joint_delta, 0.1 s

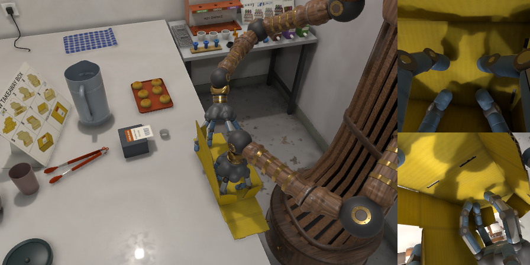R joints 67 59 -106 113 75 -55 -55, 592 -106 835, 14 61 -78, -21 79 58, 195, tips 0 -109 179, 109 0 179, 0 109 179, -110 0 179. L joints 41 55 -97 103 58 -83 20, 602 40 775, 2 -18 -98, -72 68 -13, 58, tips 0 38 178, 40 0 179, 0 -39 179, -39 0 179. Torso joints 347. Base. Camera 919 797 1836, -18 -70 -69, -97 25 0

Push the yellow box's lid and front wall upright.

R495501500506479497526473t500516504i476500506m500476506r525500506 L513489490496492521486518t500517506i501500500m500499500r495499502 T499 B500500500
